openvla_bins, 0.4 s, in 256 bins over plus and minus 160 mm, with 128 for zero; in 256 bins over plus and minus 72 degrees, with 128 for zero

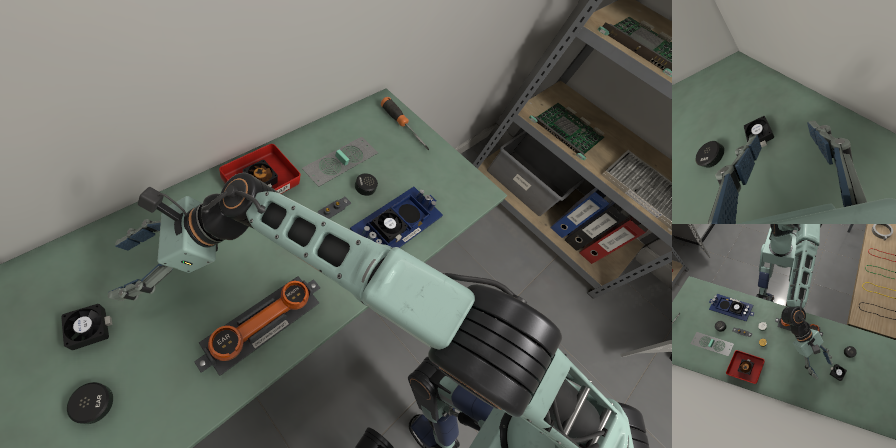R -357 73 633, -85 37 37, -16 -86 49, 82. Base. Camera 722, 15 -52 -84

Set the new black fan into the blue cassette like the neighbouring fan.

93 172 108 132 116 109 152 128 128 128
